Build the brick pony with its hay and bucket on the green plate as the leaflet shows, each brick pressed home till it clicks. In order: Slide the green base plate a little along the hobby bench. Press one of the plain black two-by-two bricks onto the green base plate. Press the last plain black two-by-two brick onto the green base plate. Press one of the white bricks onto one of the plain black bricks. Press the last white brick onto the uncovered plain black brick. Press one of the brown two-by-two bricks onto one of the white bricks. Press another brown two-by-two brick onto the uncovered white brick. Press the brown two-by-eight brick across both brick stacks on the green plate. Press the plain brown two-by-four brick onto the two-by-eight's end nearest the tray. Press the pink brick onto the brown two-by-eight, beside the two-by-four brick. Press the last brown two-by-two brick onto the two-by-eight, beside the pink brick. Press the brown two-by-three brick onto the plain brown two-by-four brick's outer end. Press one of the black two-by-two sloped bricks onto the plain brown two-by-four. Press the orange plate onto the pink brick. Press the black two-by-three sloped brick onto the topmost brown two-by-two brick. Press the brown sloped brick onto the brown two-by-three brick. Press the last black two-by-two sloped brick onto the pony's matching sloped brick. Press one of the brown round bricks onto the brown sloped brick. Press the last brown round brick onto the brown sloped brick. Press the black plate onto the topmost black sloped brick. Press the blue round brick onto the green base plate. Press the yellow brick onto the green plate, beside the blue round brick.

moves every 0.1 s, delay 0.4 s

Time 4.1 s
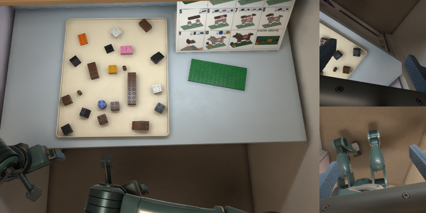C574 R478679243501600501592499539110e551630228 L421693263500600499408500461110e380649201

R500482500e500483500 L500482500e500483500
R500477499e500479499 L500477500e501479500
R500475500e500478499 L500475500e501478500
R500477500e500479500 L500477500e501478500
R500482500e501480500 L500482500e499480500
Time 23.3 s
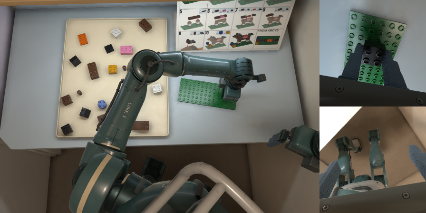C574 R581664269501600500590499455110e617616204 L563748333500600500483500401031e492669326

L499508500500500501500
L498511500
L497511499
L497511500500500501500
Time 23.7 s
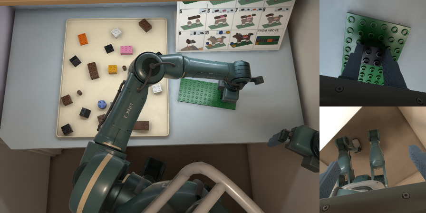C574 R581664269501600500590499455110e617616204 L563753334501600500484500401031e492672326

L497510500
L499506500
L500501500500500500500
L500500500
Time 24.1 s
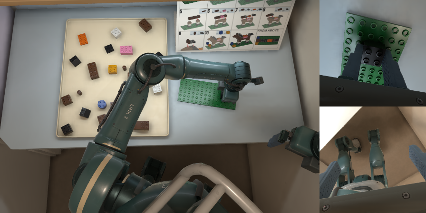C574 R581664269501600500590499455110e617615204 L563753334500600500484500401031e493673325

hold
hold
L500500500500500499510
L500500500500500499508
hold
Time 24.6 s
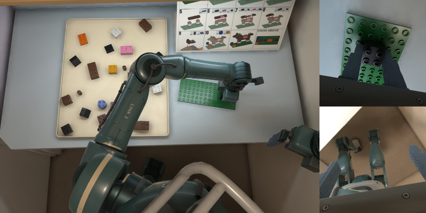C574 R581664269501600500590499455110e617616204 L563753333499600500484500401031e493672325

hold
L497495500
L492487500
L478481499500503500500e476482508
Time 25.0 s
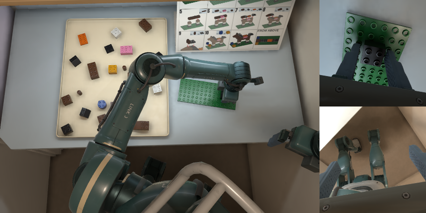C574 R581664269501600500590499455110e617616204 L563753334500600500484500401039e492672326

L459478498500506499500e457477512
L446480496499508497500e441478512
L440483494498510496500
L438486493498512496500
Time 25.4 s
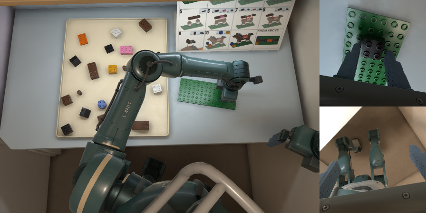C574 R581664269501600500590499455110e617616204 L561750333501600500483500401039e490671326

L438490492498512496500
L438492491498511497500
L437493490498511497500
L437494488498512497500e430504475
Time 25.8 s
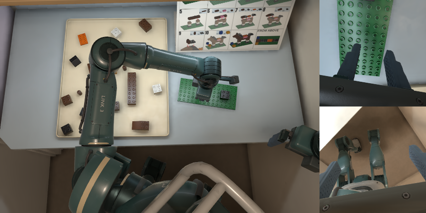C574 R581664269501600500590499455110e617615204 L538741331505600499470500404039e467662331

L436495487498512497500e432507467
L437496487497512497500
L437498486497512497500
L436498485497512497500
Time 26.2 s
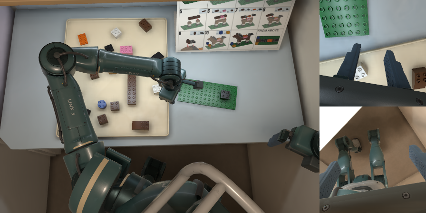C574 R581664269501600500590499455110e617615204 L511738327511599495455501411039e437661326

L437499484497511498500
L436500483496511498500
L437500482496512498500
L437501481496512498500e479529434
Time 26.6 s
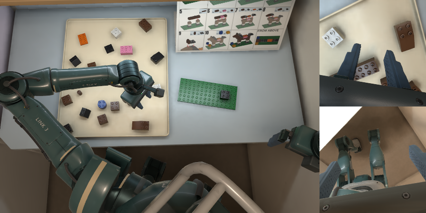C574 R581664269501600500590499455110e617615204 L481735320516598489438501421039e402670302

L437502480496512498500e487526437
L437504478496512499500e493519441
L438505477496511499500e496500448
L441507478496510499500e497484456
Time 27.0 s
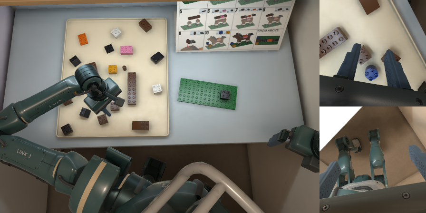C574 R581664269501600500590499455110e617615204 L458735313518597482427501431039e390679280

L445510479496509499500e499482464
L457511483497506500500e500482475
L472512489499503501500e500484486
L486509495e500492494
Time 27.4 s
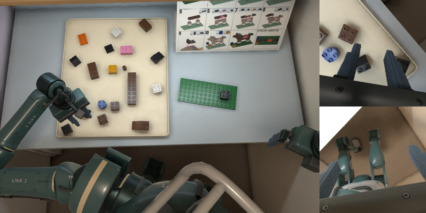C574 R581664269501600500590499455110e617616204 L429737303518595473416501445039e386684249

L494505498
hold
L500500500
hold
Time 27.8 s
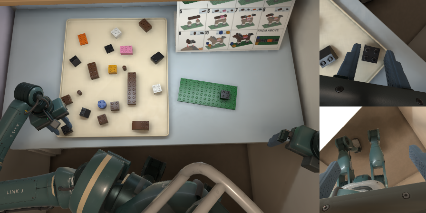C574 R581664269501600500589499455110e617616204 L416741297517594470413500450039e386679242

L500505503500501500500
L500514507
L500518507500501500500
L500513504
L500510501
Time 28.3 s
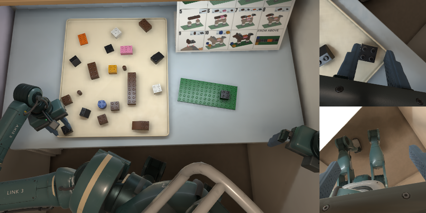C574 R581664269501600500590499455110e617616204 L416742297517594471413500450039e386678242

L500511500500500500500
L500510500e500503501
L500507500e500503500
L500504500e500501500
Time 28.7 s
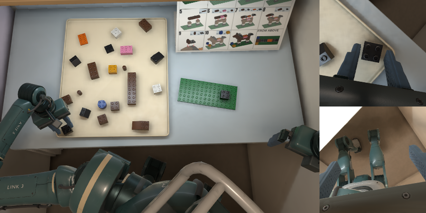C574 R581664269501600500590499455110e617616204 L416748299517594470413500452039e386678246

Le500500500
hold
hold
L500500500500500500481
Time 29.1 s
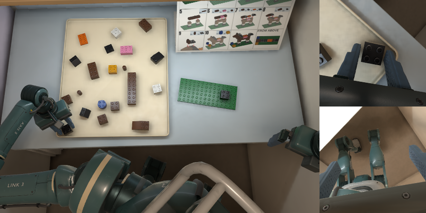C574 R581664269501600500590499455110e617616204 L416752299517594470413500451039e386679247

hold
hold
hold
hold
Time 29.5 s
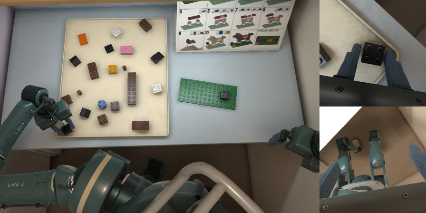C574 R581664269501600500590499455110e617615204 L416752299517594470413500452039e386679247

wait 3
L506492500
L515483501500498500500
L533478503500494500500e500502508
L551478506500490500500e499504517
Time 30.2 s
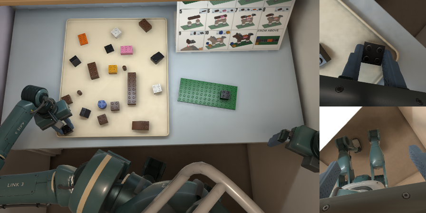C574 R581664269501600500590499455110e617615204 L416752299517594470413500451031e386679247

L560482509500488500500e500504530
L563487511500487499500
L565491512500486498500
L565493513500486499500
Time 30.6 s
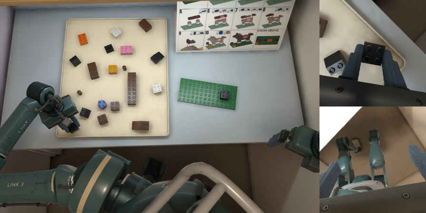C574 R581664269501600500589499455110e617616204 L429744301518594472417500444031e385680250

L565495515500486499500
L566496517500486499500
L565498518500486498500
L564499519500486498500
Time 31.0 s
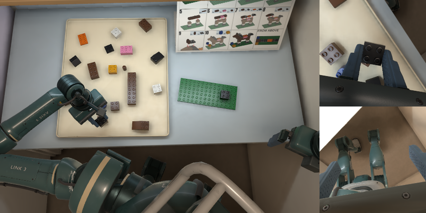C574 R581664269501600500590499455110e617615204 L457739306523594476429499429031e387678271

L565500521500485499500
L564501523501485499500e549487553
L564503524501486499500e555488548
L562503525501486499500e556491540
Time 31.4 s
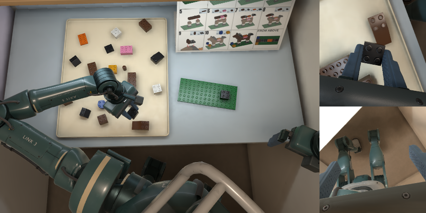C574 R581664269501600500590499455110e617615204 L481738313528594480443499418031e395674292

L562505526500486499500
L561508528500486499500
L556512527501488499500
L549514525501490499500
